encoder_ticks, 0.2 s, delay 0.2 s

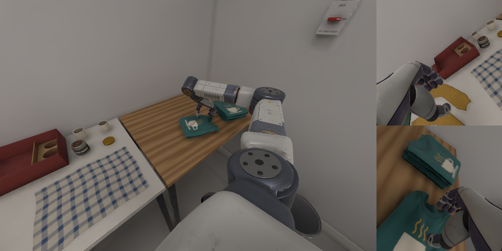R joints 74 83 -76 93 60 -110 125, 411 -619 87, 2 3 -100, -51 -86 -3, 60, tips 15 9 124, 21 85 126, 4 84 125, -13 85 122, -28 87 109. L joints 85 77 -58 131 73 -72 43, 485 265 267, 25 -6 -97, -94 22 -26, 41, tips 15 -18 124, 21 -75 126, 4 -75 125, -12 -75 121, -28 -77 109. Torso joints 625. Base. Head -52 40. Camera 103 -67 527, 47 -60 -64, -79 -62 0
2890,2995,1187,3106,2731,793,3474,60,15,9,124,21,85,126,4,84,125,-13,85,122,-28,87,109,3016,2923,1388,3539,2876,1229,2533,41,15,-18,124,21,-75,126,4,-75,125,-12,-75,121,-28,-77,109,625,0,0,2048,1456,2503

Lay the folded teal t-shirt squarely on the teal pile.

2879,2983,1185,3087,2743,788,3516,61,15,9,124,21,85,126,4,85,125,-13,85,122,-28,87,109,3016,2924,1389,3539,2877,1229,2533,42,15,-18,124,21,-75,125,4,-75,125,-12,-75,121,-28,-77,109,625,0,0,2048,1456,2503
